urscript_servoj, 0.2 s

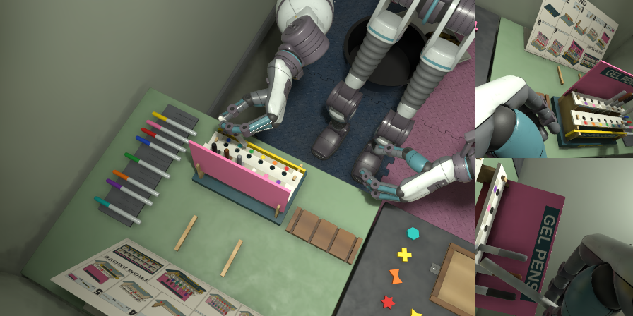R joints 3 20 -15 137 -29 -44 -32, 578 -227 245, 76 -60 -25, 65 74 18, 6, tips 21 43 153, 29 68 155, 6 70 155. L joints 0 21 0 133 57 -70 49, 441 87 163, -13 -88 -47, -95 -3 31, 40, tips 21 -28 153, 30 -88 155, 6 -88 154. Torso joints 525. Camera 927 47 1147, -30 -22 -93, -57 82 -1
servoj([0.0590, 0.3576, -0.2632, 2.3853, -0.5030, -0.7628, -0.5602]) # right
rq_move(242) # right
set_thumb([0.021, 0.043, 0.153]) # right
set_index([0.029, 0.068, 0.155]) # right
set_middle([0.006, 0.070, 0.155]) # right
servoj([-0.0030, 0.3613, 0.0075, 2.3172, 0.9920, -1.2150, 0.8494]) # left
rq_move(169) # left
set_thumb([0.021, -0.028, 0.153]) # left
set_index([0.030, -0.088, 0.155]) # left
set_middle([0.006, -0.088, 0.154]) # left
set_torso([0.525])

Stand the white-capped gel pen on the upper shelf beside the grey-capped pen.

servoj([0.0715, 0.3544, -0.3421, 2.3484, -0.6255, -0.6716, -0.6201]) # right
rq_move(255) # right
set_thumb([0.024, 0.068, 0.145]) # right
set_index([0.029, 0.051, 0.148]) # right
set_middle([0.007, 0.062, 0.151]) # right
servoj([-0.0028, 0.3608, 0.0070, 2.3170, 0.9910, -1.2148, 0.8496]) # left
set_thumb([0.021, -0.027, 0.153]) # left
